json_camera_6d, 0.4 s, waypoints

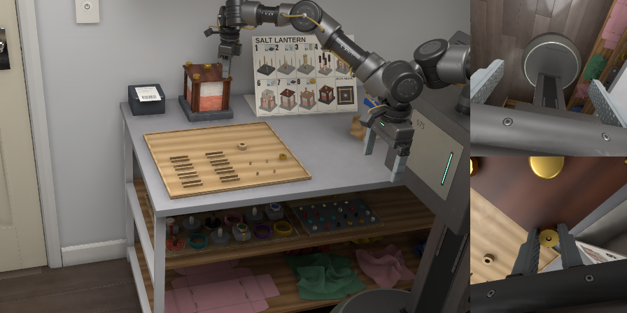R -31 -300 2039, -8 85 52, 25 -49 84, 24. L 342 15 1324, -8 85 52, -33 -52 79, 110. Base. Camera 982, 8 -85 -52
{"right": {"position": [-0.031, -0.300, 2.039], "rotation": [-0.965, -0.200, 0.171, 0.249, -0.488, 0.837], "gripper": 0.024}, "left": {"position": [0.342, 0.015, 1.324], "rotation": [-0.942, 0.108, -0.318, -0.326, -0.515, 0.793], "gripper": 0.110}, "base": [0.000, 0.000, 0.000]}

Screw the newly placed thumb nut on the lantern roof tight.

{"right": {"position": [-0.030, -0.300, 2.039], "rotation": [-0.987, -0.141, 0.073, 0.136, -0.507, 0.851], "gripper": 0.036}, "left": {"position": [0.342, 0.016, 1.324], "rotation": [-0.942, 0.107, -0.318, -0.326, -0.516, 0.792], "gripper": 0.110}, "base": [0.000, 0.000, 0.000]}
